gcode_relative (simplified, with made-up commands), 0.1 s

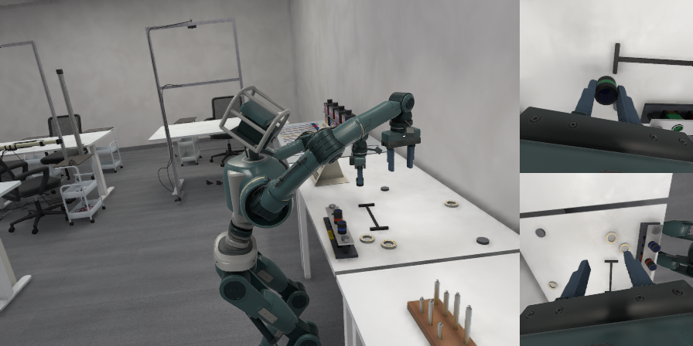R 499 -244 328, 1 1 -100, -99 -13 -1, 55. L 498 190 124, 0 0 -100, -27 -96 0, 31. Base. Camera 13 -1384 747, 2 95 -32, 99 -6 -11

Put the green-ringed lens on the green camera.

T2 G91 G1 X-15.1 Y-17.3 Z1.2 A-0.2 B0.0 C3.8 S0.0
